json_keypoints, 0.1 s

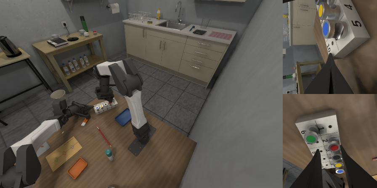R 388 -357 70, 8 24 -97, -93 36 1, 35. L 466 -255 31, 16 -90 -40, -7 40 -92, 0. Camera -110 -65 649, 44 -57 -70, -79 -61 0
{"right": {"points": [377.7, -385.7, 186.1, 413.3, -367.3, 69.7, 362.2, -347.6, 70.1]}, "left": {"points": [446.6, -146.5, 79.7, 465.6, -250.6, 22.3, 467.0, -258.5, 40.6]}}

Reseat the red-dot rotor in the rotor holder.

{"right": {"points": [374.5, -377.6, 175.6, 410.1, -359.3, 59.2, 359.0, -339.5, 59.5]}, "left": {"points": [446.7, -146.4, 79.8, 465.7, -250.5, 22.3, 467.1, -258.5, 40.6]}}
